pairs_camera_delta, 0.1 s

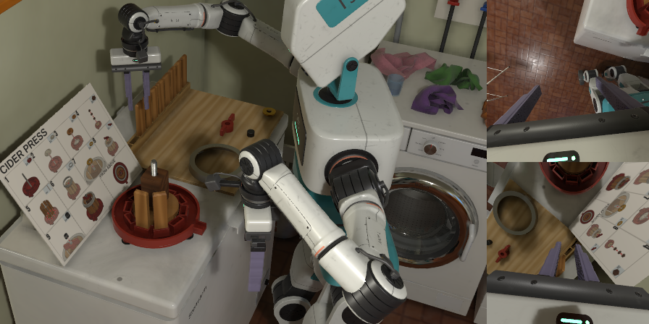R -290 -159 1831, -5 79 61, -98 9 -18, 32. L 18 198 1345, -5 78 62, -5 -62 78, 128. Base. Camera 1243, 5 -79 -62

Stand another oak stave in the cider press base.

R: position x=-5 y=-19 z=+32 rotation rx=-0.2 ry=+7.7 rz=+6.1 | L: position x=+0 y=+0 z=+0 | base forward=+0 left=+0 turn_left=+0.0
